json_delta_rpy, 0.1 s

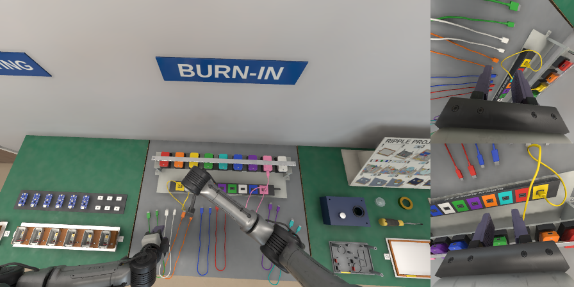R 324 62 166, 1 0 -100, 5 100 0, 34. L 149 210 155, 45 2 -89, 88 17 45, 38. Base. Head 0 69. Camera 216 0 941, 36 0 -93, 0 -100 0

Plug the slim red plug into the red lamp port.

{"right": {"position": {"x": -14.0, "y": -18.9, "z": -10.4}, "rotation": {"roll": 0.0, "pitch": 0.0, "yaw": -0.4}, "grip": 0.38}, "left": {"position": {"x": -1.8, "y": 1.4, "z": 0.1}, "rotation": {"roll": -2.4, "pitch": 2.1, "yaw": 6.2}}}
